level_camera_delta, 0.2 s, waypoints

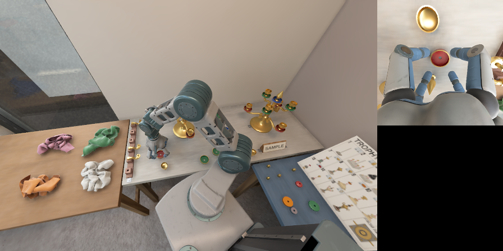R -178 720 387, 0 100 0, -83 0 56, 70, tips 0 -45 158, 45 0 157, 0 44 158, -44 0 157. Base. Head -33 51. Camera 1549, 0 77 63, 100 0 0

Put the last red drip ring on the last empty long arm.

R501525500500500500501t500500500i500500500m500500500r500500500 B500500500 E500500
